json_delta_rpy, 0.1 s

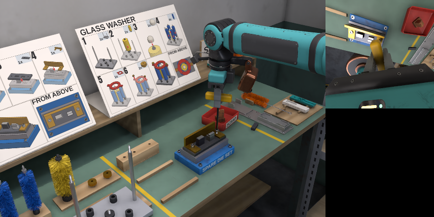R 703 -36 189, 0 -1 -100, 53 -85 1, 19. Camera 19 713 749, 69 -53 -50, -62 -78 -4

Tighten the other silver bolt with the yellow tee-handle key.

{"arm": {"position": {"x": 0.7, "y": -0.4, "z": 2.8}, "rotation": {"roll": -0.1, "pitch": 0.0, "yaw": -2.3}, "grip": 0.00}}
